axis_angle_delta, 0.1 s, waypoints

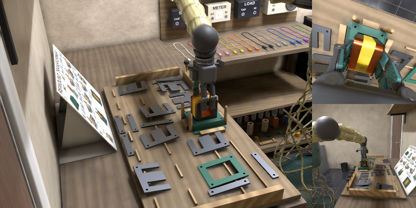R 698 -107 109, 0 0 -100, 25 97 0, 59. Camera 1353 739 728, -41 -76 -51, -86 50 -5

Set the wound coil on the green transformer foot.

position: 0.0 0.1 -0.4; rotation: 0.29 -0.83 0.48 0.1; gripper: 4.8
